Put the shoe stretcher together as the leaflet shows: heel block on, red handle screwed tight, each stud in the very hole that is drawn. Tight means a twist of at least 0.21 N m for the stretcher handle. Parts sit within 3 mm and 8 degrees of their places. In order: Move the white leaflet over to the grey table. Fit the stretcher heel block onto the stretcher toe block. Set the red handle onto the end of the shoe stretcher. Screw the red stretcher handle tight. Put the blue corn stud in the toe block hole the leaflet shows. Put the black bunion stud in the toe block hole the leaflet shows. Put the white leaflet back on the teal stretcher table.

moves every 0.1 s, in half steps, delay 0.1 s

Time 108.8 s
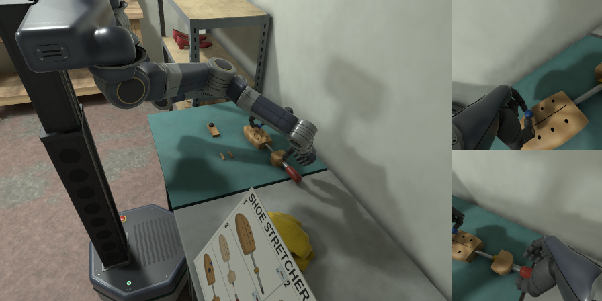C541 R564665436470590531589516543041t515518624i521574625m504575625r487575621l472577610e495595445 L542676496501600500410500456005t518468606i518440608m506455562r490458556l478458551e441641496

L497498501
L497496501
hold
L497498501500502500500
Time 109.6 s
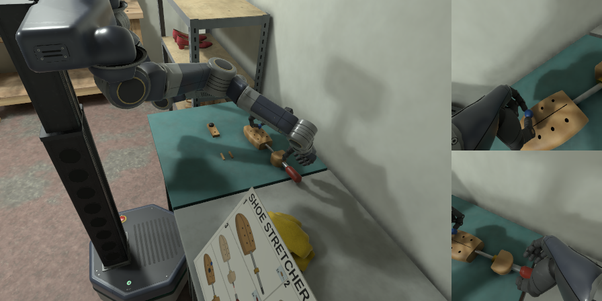C541 R564665436470590531589516543041t515518624i521574625m504575625r487575621l472577610e495595445 L541676496500600500410500457005t518468606i518440608m506455562r490458556l478458551e441642497

hold
hold
hold
L498498499
hold
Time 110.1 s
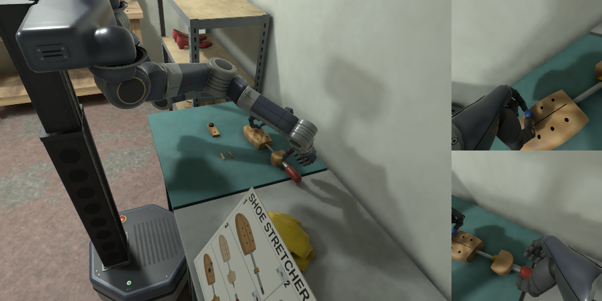C541 R564666436470590531589516543041t515518624i521574625m504575625r487575621l472577610e495595445 L541676496500600500410500457005t518468607i518440608m506455562r490458556l478458551e441642497

hold
L498500499
L498504499
L498506499
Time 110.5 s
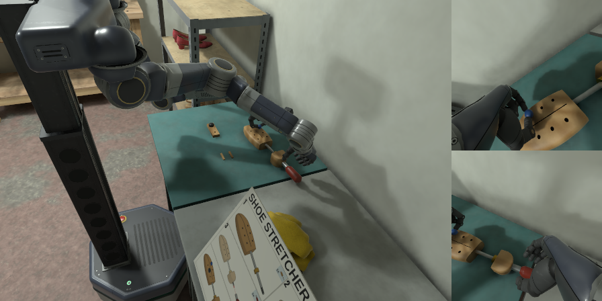C541 R564666436470590531589516543041t515518624i521574625m504575625r487575621l472577610e495595445 L542677496500600500410500457005t518468607i518440608m506455562r490458556l478458551e441642497

L498506499
L498504499
hold
hold
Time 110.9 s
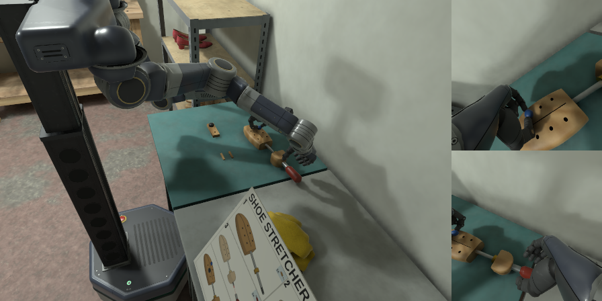C541 R564666436470590531589516543041t515518624i521574625m504575625r487575621l472577610e495595445 L542678496500600500410500457005t518468607i518440608m506455562r490458556l478458551e441642497

Lt500496498r500499500
Lt500498499i501503499
Lt500501500i500499500r500501500
Lt500502500i500498500r500501500
